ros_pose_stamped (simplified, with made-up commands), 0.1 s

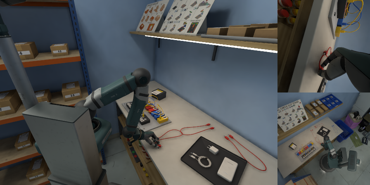R 230 -370 13, -22 -77 -61, 97 -26 -2, 1, tips 14 35 124, 16 58 125, 7 45 63. Base. Camera -438 -438 742, 86 25 -45, 26 -96 -3
pose: {position: {x: 0.2296, y: -0.3703, z: 0.0134}, orientation: {x: 0.708, y: 0.549, z: -0.357, w: 0.264}}
gripper: {position: 0.0010}
thumb: {thumb_x: 0.0144, thumb_y: 0.0354, thumb_z: 0.1241}
index: {index_x: 0.0160, index_y: 0.0578, index_z: 0.1255}
middle: {middle_x: 0.0068, middle_y: 0.0449, middle_z: 0.0628}
base: {forward: 0.0000, left: 0.0000, turn_left: 0.000}

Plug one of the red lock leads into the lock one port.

pose: {position: {x: 0.2296, y: -0.3703, z: 0.0132}, orientation: {x: 0.708, y: 0.549, z: -0.357, w: 0.264}}
gripper: {position: 0.0000}
thumb: {thumb_x: 0.0156, thumb_y: 0.0499, thumb_z: 0.1189}
index: {index_x: 0.0187, index_y: 0.0416, index_z: 0.1194}
middle: {middle_x: 0.0068, middle_y: 0.0450, middle_z: 0.0628}
